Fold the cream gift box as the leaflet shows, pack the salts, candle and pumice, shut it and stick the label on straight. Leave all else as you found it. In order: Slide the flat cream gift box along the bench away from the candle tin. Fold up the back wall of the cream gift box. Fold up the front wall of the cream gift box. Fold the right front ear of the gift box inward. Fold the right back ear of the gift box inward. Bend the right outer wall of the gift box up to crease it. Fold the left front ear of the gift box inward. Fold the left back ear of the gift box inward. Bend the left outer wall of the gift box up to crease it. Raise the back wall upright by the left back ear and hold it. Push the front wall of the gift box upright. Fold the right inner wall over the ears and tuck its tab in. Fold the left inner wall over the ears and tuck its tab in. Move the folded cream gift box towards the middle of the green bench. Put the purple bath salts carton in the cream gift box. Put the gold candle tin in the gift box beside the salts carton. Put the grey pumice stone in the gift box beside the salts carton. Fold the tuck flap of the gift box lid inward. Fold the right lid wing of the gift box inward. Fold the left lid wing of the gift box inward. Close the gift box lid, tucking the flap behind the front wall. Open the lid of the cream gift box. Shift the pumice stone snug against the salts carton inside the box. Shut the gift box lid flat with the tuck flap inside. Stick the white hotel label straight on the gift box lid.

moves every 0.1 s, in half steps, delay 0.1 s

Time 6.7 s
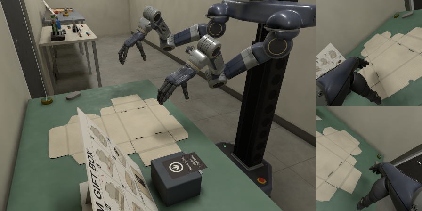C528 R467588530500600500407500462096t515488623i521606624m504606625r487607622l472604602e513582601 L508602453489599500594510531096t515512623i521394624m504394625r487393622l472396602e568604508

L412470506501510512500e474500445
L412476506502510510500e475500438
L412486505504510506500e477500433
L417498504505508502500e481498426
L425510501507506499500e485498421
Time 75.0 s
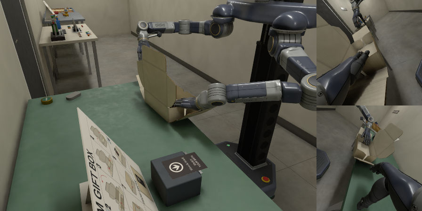C528 R482610575502599486512486402096t516487623i521606624m504607625r487607622l472604602e544567640 L533636468493598520559520422029t556396575i527357596m505346602r482355597l460378586e621579409

R509506500490498498500t500504501i500494502r500496500l500498501 Lt501501501
R518516499476498496500t500518504i499488503m500493500r500493500l500495503
R524524500467498496500t500506501i500495500m500495500r500495500l500498501
R529526500463496494500t500503500i500498499m500495500r500495500l500498501e528560501
R527528499463496494500t500499499i500500499m500495500r500495500l500496502e524556495 Ll500502501
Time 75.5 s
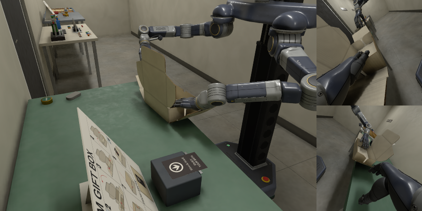C528 R485613575504596471513471405084t515499626i521595627m504601625r487601622l472601604e547576641 L533636468493598520559520422029t556396574i527357596m505346602r482355597l460377585e621579409

R525530498465496495500t500502500i500497500r500495500l500496502 L504512500
R524536491465496495500t500503500i500497500m500495500r500496500 Ll500501500
R520546485465496495500t500503500m500499500 Ll500501501
R520552474468496494500t500515501i500493501m500496500
R525552459469496495500t500504500i500498500m500498500r500497500l500497501e509556469
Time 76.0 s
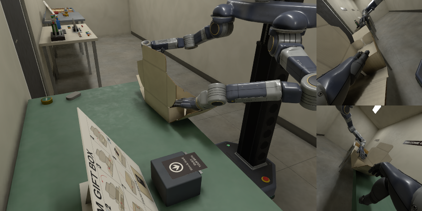C528 R492622572510580441514440421079t515500625i521593626m504595625r488594621l473595607e553593637 L533636468493598520559520422029t556396574i527357596m505346602r482355597l460378585e621578409

R524528456479496497500t500511500i500493500m500495500e509536480
R519490462t500498500i500501500m500499500r500496500l500497501e507512494
R513468466498494499500t500509499i500495500m500495500r500498500e496496500
R507468464500490500500t501519497i500489499m500492499r500497500l500498501
R505470460500488500500t501521497i500488499m500492499
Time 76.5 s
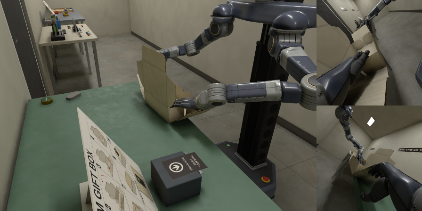C528 R497626562515569429515428432064t515510625i521588626m504591625r488590621l473592608e555600633 L533636468493598520559520422029t556396574i527357596m505346602r482355597l460379586e621579409

R505468460498488499500t499493500i500500499m500496500r500494500l500498501
R506470461498488499500t499482501i500508500m500502501r500498500
R507472459500486500500t499487501i500503501m500500501r500496500l500498500e470486489 Ll500500501
R511476457500486500500t500493500i500503500m500502500r500501500l500498500e469486486
R513480456500486500500t500498500i500499500m499500500r500499500e470488484 Ll500499500
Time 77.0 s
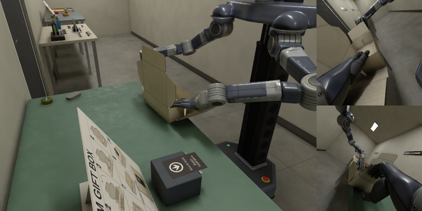C528 R499617550525569432523427435058t515511624i521583626m504584626r488585621l473588609e546597629 L533636468493598520559520422029t556396574i527357596m505346602r482355597l460378586e621579409

R515482456502486501500i500501500m500501500l500499500 Ll500499499
R515484456502484501500 Lt501502502l500499499
R517488457500486500500
R518498460498492499500t500501500m500499500
R517504462496496498500i500499500l500499500 Lt500501502
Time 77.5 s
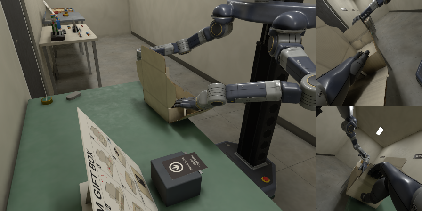C528 R503613539533569436531428438060t515510624i521584626m504584625r488584621l473587609e540596625 L533636468493598520559520422029t555396575i527357596m505346602r482355597l460376584e621579409

R516508463496496498500i500500499r500499500 Lt501501502
R516512463496498498500t500504500i500499500m500499500r500498500l500498500 Ll501501501
R517518466495500498500t500510499i500497500m500497500r500496500l500497500 Lt502502501l501501502
R518520471503500503500t501518498i500492500m500496500r500497500 Ll500501501
R515518476517500510500t502524495i500487498m500494499r500497500l500497500 Ll499500500
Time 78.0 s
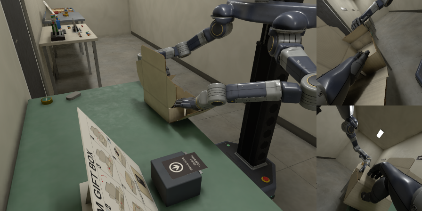C528 R507616530536566434532425442052t515514624i521581625m504580625r488582621l473584609e539600620 L533636468493598520559520422029t555396575i527357596m505346602r482355597l461376585e621579409

R510514483528500515500t500495501i500501500m500500501 Lt501501501
R509512484530500516500i500503500m500500501r500497500l500498500e480462511 Lt503501501
R509514484531500514500t499490501i500504501e474456508 Ll500501500
R508514488534500511500t499496500i500500501r500499500 Lt501501501
R504514491535498509500t500505500i500498500r500494500l500494500 Lt501501501l500501501
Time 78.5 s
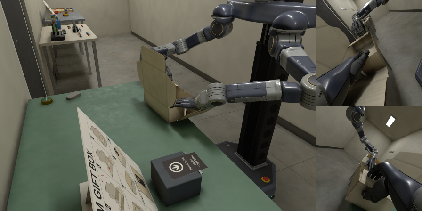C528 R509620526528583451540444427047t515515624i521578625m504577625r488578622l473580609e535593622 L533636468493598520559520422029t556396574i527357596m505346602r482355597l460376584e621578409

R503514493533498508500t500510499i500496499m500498500 Ll500502502
R502516495534498507500 Lt502502502l500501501
R502520496534498502500t500508499i500498500r500499500l500498500 Lt501502502l500502502
R499528497535496496500e463460466 Ll500502502
R495534502534496489500t501506500i500498500m500498500l500498500e464470458 Lt501502502
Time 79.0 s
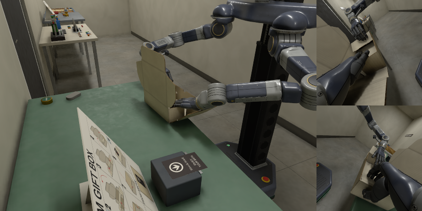C528 R510624525522596481544473414040t515520624i521574625m504576625r488574622l472574609e527581618 L533636468493598520559520422029t555396574i527357596m505346602r482355597l460378585e621578409

R494526504523498488500t501506500i500498500r500499500l500498500e477484468 Lt500501502
Ri500498500m500497500l500498500 Lt500501502
Rt500505499i500497500m500497500l500498500 Lt499501502
R501504503t500506499i500496500m500496500r500498500l500497500 Lt498501502
Rt500507498i500496499m500496499
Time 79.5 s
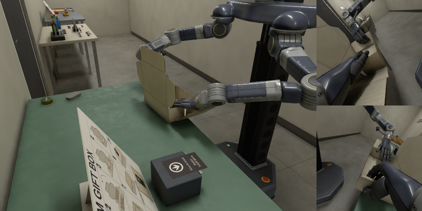C528 R509629526528596498544485412032t516525624i521571625m504574625r488574622l472572609e522577612 L533636468493598520559520422029t554396574i527357596m505346602r482355597l460379587e621578409

Rt500508498i500495499m500496499r500498500l500497500 Lt498500502
Rt500510498m500496499r500497500l500499500 Lt499501502l500499500
Rt500510498i500496499l500499500 Lt498500502
Rt500511497i500495499m500496499l501498500 Ll500499500
Rt500512497i500495499m500496499r500498499l500499500 Lt497500501l500499499
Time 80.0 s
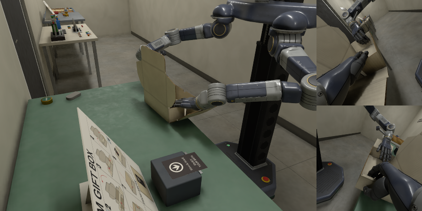C528 R509629527528596498545485412026t516528623i521568625m504570625r488571622l472569609e522577612 L533636468493598520559520422028t551395575i527357596m505346602r482355597l460378586e621578409

Rt500513497i500494499m500496499r500498499l500499500 Lt499501501l499499499
Rt501514496l500499500
R503498497t501515496i499494499m500496499r500499500l500498500
R503498497500500500500t501516495i499493498m500496499 Lt500500501
R502500496509496504500t501517495m500496499r500499500 L504510502t501500501l501501501
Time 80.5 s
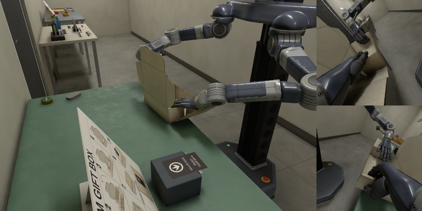C528 R508629527528596498544485412021t516530623i521565624m504567624r488569621l472568609e522577612 L533636468493598520559520422028t550395575i527357596m505346602r482355597l459376584e620578409

R502506496521492512500t501515495l500498500 L504506502t500500501
R499508497528492515500t500506499i500497500m500499500l500499500 L504504502l501500500
R498512499528492515500t500499500i500501500m500501500r500501500l500501500 L502500501t499501501l500501500
R497512501521494512500l500502500 L502500501
Ri500499500 Lt500501500
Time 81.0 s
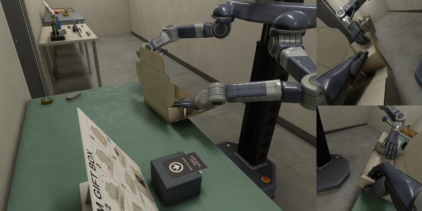C528 R508630527519597517550505414022t516530623i521566625m504568624r488569621l472566609e518570606 L533636468494598520559520422028t551395575i527357596m505346602r482355597l460377585e620578409

Lt501500500
Rt499500501i500501501m500501501r500501501 Lt501500500l500500501
Rt501516496i500492498m500496500r500499500
Rt503531488i500484495m500492498r500496499
Rt504537482i499479493m500488496r500494499
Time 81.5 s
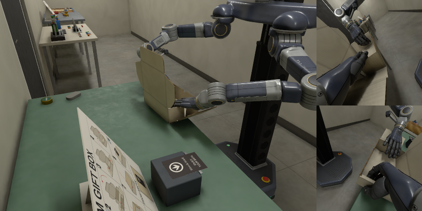C528 R508630527516596521551510415024t516531624i521568625m504570625r488570621l472568609e517569605 L533636468494598519559519422028t550395574i527357596m505346602r482355597l460377585e620578409

Rt504535482 Ll500500499
R498502504496502498500t504535482i499479493m500487496l500498500e501502503
R498502504489504495500r500495499e506510511
R500500504484506493500t505532484i500480493m501490497r500495499l500497500 Ll500499500
R501496503484504493500t504525487i499480492m501491497l500496500 Ll500500501
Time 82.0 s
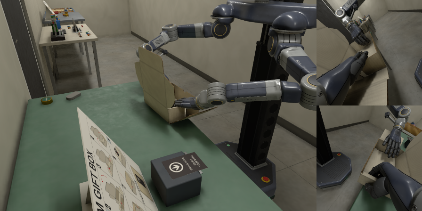C528 R507631528519597517550506414005t516543620i521561624m504563623r488565620l472566609e518570607 L533636468494598519559519422028t551395574i527357596m505346602r482355597l460378585e621578409

R501496503489502495500 Ll500500501
R500498500496502498500t504525486i499478491m500489496r500497500l500497500
Rt505526486l501497499
Rr501496499l501496499 Ll500499498
R501498503
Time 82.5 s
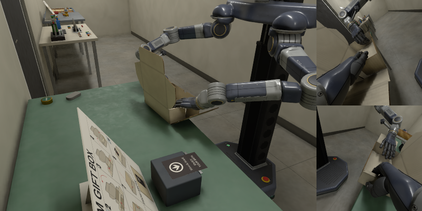C528 R507631527523597509548496412004t514543621i517560624m504561624r487562621l472562609e520573609 L533636468494598519559519422028t551395574i527357596m505346602r482355597l460377585e621578409

hold
Ll500499499
L504500500
hold
Rr500497499l500498500
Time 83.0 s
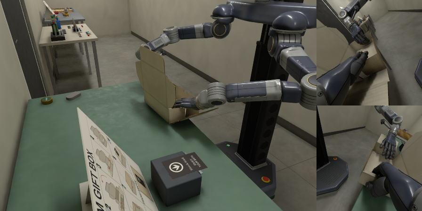C528 R507631528523597509548497413004t514542621i517560624m504561624r488562620l472561609e520573609 L533636468494598519559519422028t551395575i527357596m505346602r482355597l460377585e621578409

Ll500500499
Ll499499499
R502500501498502499500 Lt500500499
R501498503491504496500 Ll500499498
R498496504486506492500 L502500501500500500500
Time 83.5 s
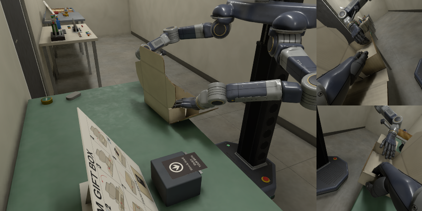C528 R507631528523597507548495412004t514542621i517560624m504561624r488562620l472561610e520575610 L534636468494598519559519422028t550395574i527357596m505346602r482355597l460377585e621578409

R498498504484506491500 Lt501500500l500500498
R498498504487504494500 Lt503501500l500499498
R501498503493502497500t505526487i503478491r500496499l500498499 Lt501500501l499497496
Ll499497497
Ri504477490
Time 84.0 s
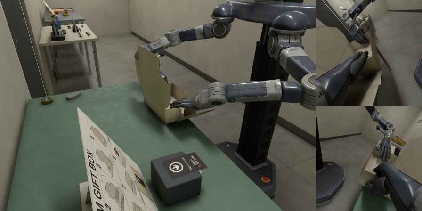C528 R507630528529596497545484412003t515543621i516561624m504561624r488561620l471561609e522579612 L533636468494598519559519422028t552395574i527357596m505346602r482355597l460378587e621578409

Ll500498498
Ll500501500
Ri497480491r500497499 Lt500501500
R504498502 Lt501501500l500501501
Lt500501500l500501501
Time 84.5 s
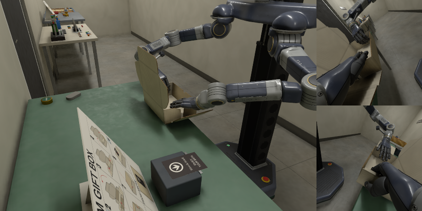C528 R507630528529596497545483412003t518543621i523561625m504560624r488560620l471560609e522579612 L534636468494598519559519422028t551395574i527357596m505346602r482355597l460378587e621578409

Rt501525487i500478490r500496499l501499500 Lt499500501l500501501
R502498501 Ll500498497
R502498501500502500500
Rt502524488i504480491m501492496 L502498501t499499500
R500502500505500494500t501517493i505484494m501494498e490490487 L502484501
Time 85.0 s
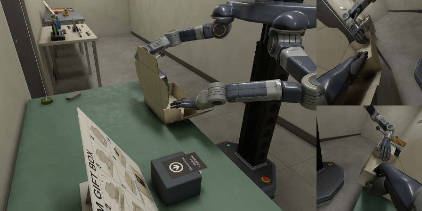C528 R507630528529596497545483412003t516543621i516560624m504560624r487560621l471560609e523579612 L534636468494598519559519422028t550395575i527357596m505346602r482355597l461380589e621578409

R499506497512498488500t500511496i504487495m500496498r501497499 L503466499t499500500
R498506495517498486500t498507498i502491497m500497499r501498499l501500500 L516444483498502499500t503501500
R499508497518498484500t497506498i500494498m500499500r500499500 L536426464495502498500t505502500e534446489
R499510497518498484500t497505498i500493497r500501500 L546422451492500499500t506502500e551440490
R499512497516498483500t497507498i500491498m500498500 L548426447492498499500e554448496
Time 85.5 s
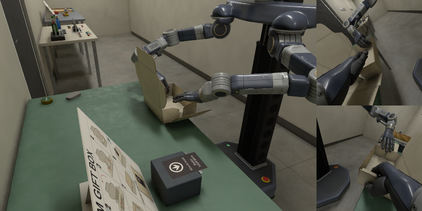C528 R507631528539592508545488411005t517540622i521560625m504560624r488558620l472560609e519576605 L537624464495598517558517421028t552395575i527357596m505346602r482355597l461380588e625570407

R498512499513498486500t497506498i500492498 L550446437494492499500e569466502
R499514502509500491500i500494498m500499500r500501501 L551468426496484500500e581488510
R499516502507500490500i500493498m500499500 L549484419497480501500e585498516
R499518502508500488500 L548492418499478502500e582500522
Rt500510497i499494498r500499500 L547494420498476504500e580502527
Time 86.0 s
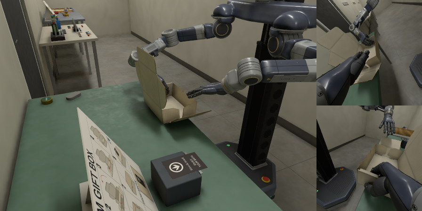C528 R507631527546587516545492411006t516539623i522560625m504559624r487560621l473560609e516576598 L552611445493599511566513426029t556396574i527357596m505346602r482355597l461380588e646563409

R498520504507502490500 L544494421497476503500e567500528
Rt500509497 L530494448497484501500e542498519
hold
L497500501
hold
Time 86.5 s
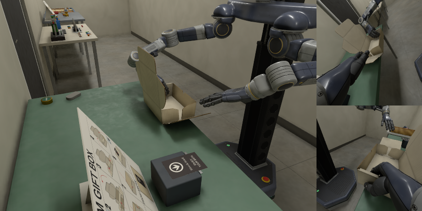C528 R507631527546587516546492411005t518540623i521560625m504559625r487559621l473560609e516576597 L561610429489599509577514438029t556396574i527357596m505346602r482355597l461380588e661563415

hold
hold
hold
L495498502
hold
hold
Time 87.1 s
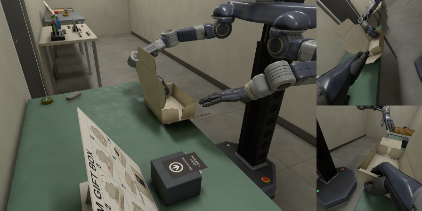C528 R507631527546587516546492411005t518540623i521560625m504559625r487559621l473560609e516576597 L561610429489599509577514438029t556396574i527357596m505346602r482355597l461380588e660563414

hold
Lt501501500i500501501
Lt516514508i498507509m500505504r500501502l500501500
Lt523541526i496519519m500518514r502509509l501500500
Lt506570542i495528522m499534520r503521517l504505505
Lt465587542i496527517m499530515r504523517l507507507
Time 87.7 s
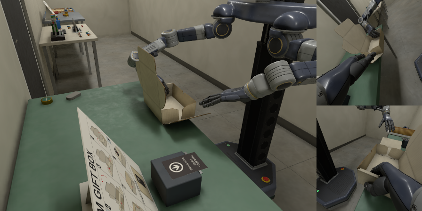C528 R507631527546587516546492411005t518540623i521560625m504560625r487559621l473560609e516576597 L561610429489599509577514438042t576421591i524370610m505359613r483361604l462382591e660563414

Lt445575524i498517509m500526508r503520512l509512510
Lt452545506i499510504m500515503r502515507
Lt475522498r501512505l503506504
Lt489509498r501508503
Lt495504499
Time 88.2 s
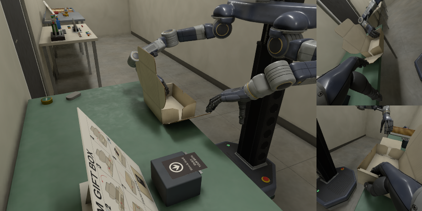C528 R507631527546587516546492411005t518540623i521560625m504560625r487559621l473560609e516576597 L561610429489599509577514438096t519510624i521394624m504393625r487390621l471395602e660563414

Lr500502500l501501501
L497500501t499498500i500503501m500503500r500504500l501502501
R500516504 L494512499507504508500t500497501i500505502m500502500
L489526495517510516500t500496501i500505501m500502500r500501500l501500500
R500514504 L487534490521512521500t500495501i500503501r500504500l500503502
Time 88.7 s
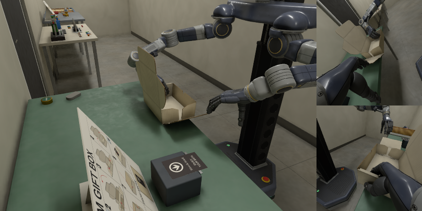C528 R507631527546587516546492411005t518540623i521560625m504560625r487559621l473560609e516576597 L559613429483597515574523436096t515509624i521399625m504395625r488396622l472397603e660570415

L487534490523510521500t500492502i500503501m500502501r500507500l500505503e488572512
L486534492521510521500t500495500i500504500m500506500r500504500l500502501e485566513
L487536494521512522500m500508500r500504500l500504502e479564513
L488538497521510522500t500499499i500502499m500504500r500504500l500504502e476562515
L487540499521508521500t500498500i500503500m500505500r500504500e473560516
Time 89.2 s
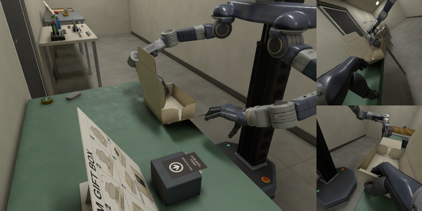C528 R507631527546587517546493411005t518540623i521561625m504560625r487559621l473560609e516576597 L555622427466586537559551437083t515502625i521404626m504403625r488403622l472404606e655589419

L488544508523508521500t500497500i500501500m500501500r500503500e473560521
L490548517523506521500t500499500i500501500m500501500r500501500e475560526
L486548531522504519500t500498500i500501500m500501500r500501500e478556530
L482544545519502517500t500493500i500504500m500503500r500503500l500502501e480550530
L483516543511502509500t500497500m500505500
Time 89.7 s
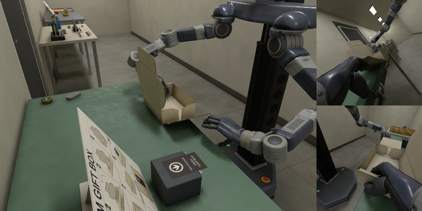C528 R507631527546587517546493411005t518540623i521561625m504560625r487559621l473560609e516576597 L551634434453568556544573448076t515498625i521407626m504405625r488407622l472405607e648605426

L485480533503502503500t500498500i500501500m500501500r500503500l500503501
L486462527498504499500i500501500m500501500r500501500
L485462528498508499500t500498500r500502500l500502501
L482464529498510499500t500494500i500503500m500502500
L482464529498510499500t500492500i500504500m500503500r500503500l501502501e488484484
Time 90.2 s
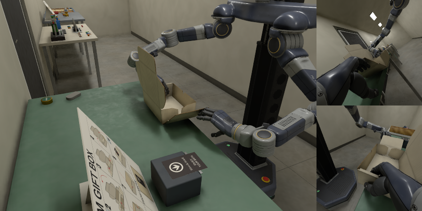C528 R507631527546587517546493411005t518540623i521561625m504560625r487559621l473560609e516576597 L547626442455567559540574446069t516493625i521410626m504408625r488410622l472409609e646604425

L484464530500508500500t500489500i500506500m500504500e486482483
L484466530500508500500t500491500i500506500m500505500r500502500l500502500
L482468531498510499500t499505500i501500500m500503500l500501500
L481470533498512499500t499507500i500499500m500503500r500502500l500501500
L477476536501512498500
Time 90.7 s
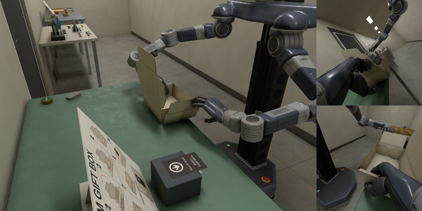C528 R507631527546587516546492411005t518540623i521561625m504560625r487559621l473560609e516576597 L543618449461568562536573442057t515487625i521415626m504414625r488413622l472412609e643601421

L477480538500514500500t500501500i500501500m500502500r500502500l500502500
L476482540498516499500t500496500i500502500e459486484
L475484541498514499500t501491500i500504500m500501500e457492489
L476492540500510500500t500501500i500501500m500499500e461512504
L479500537502508501500t500503500r500501500e469520510
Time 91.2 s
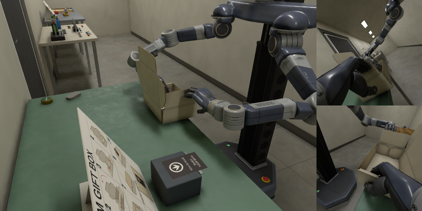C528 R507631527547587516546492411005t518540623i521561625m504560625r487559621l473560609e516576597 L537613460470569566529572437052t515485625i521418626m504418625r488415622l473414609e632598418

L482506536504506502500e474516508
L482510536504504502500t500500499i500501500m500501500r500502500l500502500
L482516536504502502500t500496500i500502500
L484520535504500502500t501491500i500504500m500503500r500503500l500503500
L489520530495498498500t501488499i500506500m500504500
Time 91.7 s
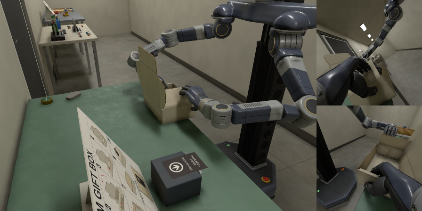C528 R507631527546587517546493411005t518540623i521561625m504560625r487559621l473560609e516576597 L532615469472566569525575439052t515487624i521420625m504418625r488417622l473416609e625603420

L490518526479500493500t500500499i500501500m500502500l500502500
L492514518468500488500t499504500m500502500r500503500l500502500e486456472
L493512515467500485500t499504500i500499500m500502500r500504500l500503500e483448468
L495512511468500483500l500502500e478446470
L495512511471500482500t500498500i500502500m500502501l500502500e470444474
